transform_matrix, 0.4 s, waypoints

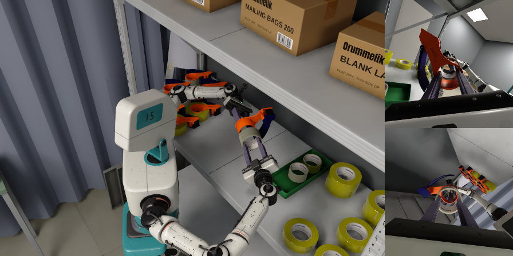R 458 -7 284, 2 100 1, -82 2 -57, 51. L 457 96 283, 2 -100 0, -81 -2 58, 44. Base. Camera 122 -1028 1301, 7 75 -66, 99 -12 -3
right matrix: 0.572 -0.820 0.022 0.458 -0.008 0.021 1.000 -0.007 -0.820 -0.572 0.006 0.284; gripper: 0.051
left matrix: 0.583 -0.812 0.023 0.457 0.014 -0.018 -1.000 0.096 0.812 0.583 0.001 0.283; gripper: 0.044
base: 0.000 0.000 0.000

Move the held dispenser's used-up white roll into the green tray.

right matrix: 0.573 -0.820 0.021 0.458 -0.007 0.021 1.000 -0.009 -0.820 -0.573 0.007 0.285; gripper: 0.068
left matrix: 0.581 -0.813 0.023 0.456 0.015 -0.018 -1.000 0.095 0.814 0.582 0.002 0.283; gripper: 0.058
